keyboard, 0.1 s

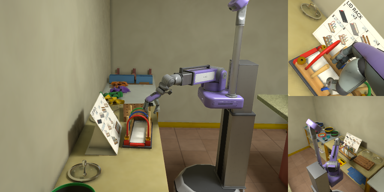R 59 620 1665, 0 100 0, -96 0 -27, 35, tips 15 24 122, 24 75 122, 7 72 122, -9 31 78, -18 32 70. Base. Camera 1659, 1 29 96, 100 -2 0

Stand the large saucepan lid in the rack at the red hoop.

> a16 r5 w17 e2 z2 index 0 -2 0
